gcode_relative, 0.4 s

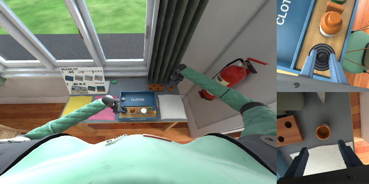R 718 -369 132, 0 1 -100, 2 -100 -1, 63. L 439 132 115, 4 -42 -91, -100 -9 0, 27. Base. Head 0 57. Camera 130 -1 901, 54 0 -84, 0 -100 0

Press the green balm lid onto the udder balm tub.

T2 G91 G1 X0.1 Y1.6 Z7.8 A0.0 B0.0 C0.0 S29.7
